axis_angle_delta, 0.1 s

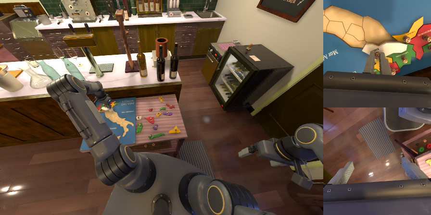R 236 -329 287, 0 0 -100, 0 100 0, 110. L 427 586 48, 0 0 -100, 11 99 0, 10. Base. Camera 42 21 766, 56 16 -81, 28 -96 0

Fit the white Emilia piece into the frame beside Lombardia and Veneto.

right position: 0.0 0.0 0.0
left position: 0.0 -0.1 -0.4; gripper: 0.6
base: 0.0 0.0 0.0
